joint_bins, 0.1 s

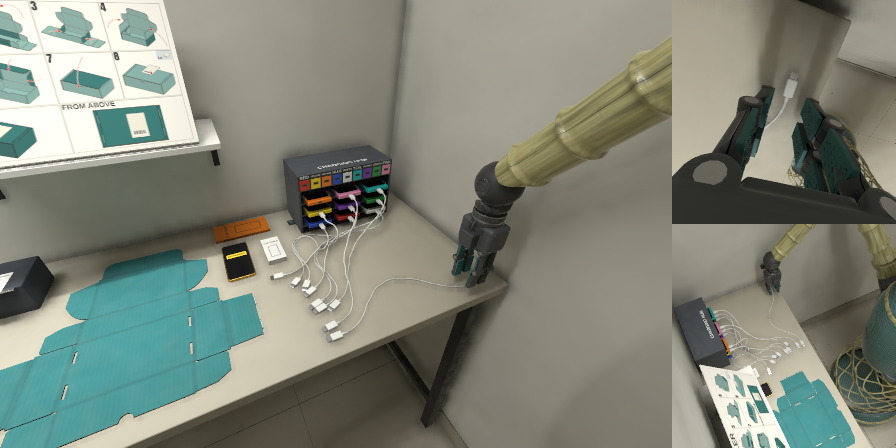R joints 151 18 4 115 -28 -40 82, 663 -293 46, 0 0 -100, -90 -44 0, 33. Torso joints 484. Base. Camera 139 3 531, 83 3 -56, 3 -100 0

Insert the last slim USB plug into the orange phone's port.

126 128 128 128 128 130 128 51 128 128 128 128
